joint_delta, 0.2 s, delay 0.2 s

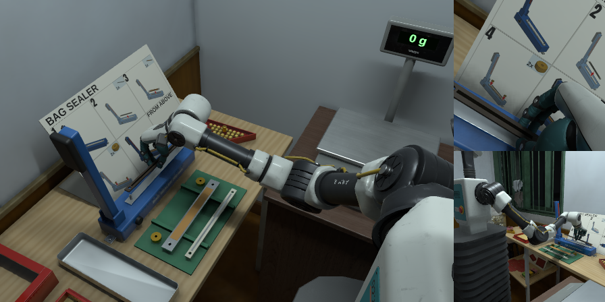R joints 25 34 82 31 -68 12, 558 -463 954, 6 10 -99, 97 -25 4, 11, tips 15 33 124, 23 59 125, 6 59 125, -10 42 56, -22 41 51. Torso joints 421. Base. Camera 182 221 1722, 18 -70 -69, -97 -25 0

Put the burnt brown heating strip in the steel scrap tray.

R506505509503485504489t502518494i499490496m499491496r500501499l501499501 B500500500
